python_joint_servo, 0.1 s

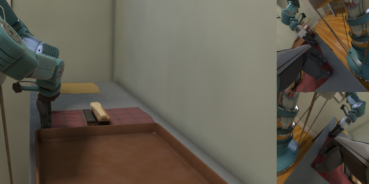R joints 36 46 -80 115 56 -44 -27, 265 -88 14, 1 0 -100, 1 100 0, 33, tips 14 17 124, 21 64 125, 4 64 125. L joints 30 48 -71 115 60 -46 -35, 266 102 15, 0 -1 -100, 0 100 -1, 28, tips 15 -21 124, 21 -64 125, 4 -64 125. Torso joints 381. Base. Camera 261 -1173 353, 26 94 -21, 97 -26 3
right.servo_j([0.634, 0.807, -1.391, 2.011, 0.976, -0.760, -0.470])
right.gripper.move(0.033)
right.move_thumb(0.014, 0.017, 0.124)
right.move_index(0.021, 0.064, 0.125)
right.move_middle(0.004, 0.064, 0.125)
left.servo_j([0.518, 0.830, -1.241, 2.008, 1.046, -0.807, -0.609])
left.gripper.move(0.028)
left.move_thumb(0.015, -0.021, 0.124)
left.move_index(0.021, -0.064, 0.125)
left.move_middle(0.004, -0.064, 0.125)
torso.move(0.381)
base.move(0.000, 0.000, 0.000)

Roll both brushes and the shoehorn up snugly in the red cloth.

right.servo_j([0.628, 0.795, -1.393, 1.997, 0.975, -0.750, -0.474])
right.gripper.move(0.027)
right.move_thumb(0.015, 0.019, 0.124)
right.move_index(0.021, 0.062, 0.125)
right.move_middle(0.004, 0.060, 0.126)
left.servo_j([0.515, 0.815, -1.244, 1.995, 1.040, -0.803, -0.609])
left.gripper.move(0.009)
left.move_thumb(0.015, -0.026, 0.124)
left.move_index(0.021, -0.060, 0.125)
left.move_middle(0.004, -0.059, 0.125)
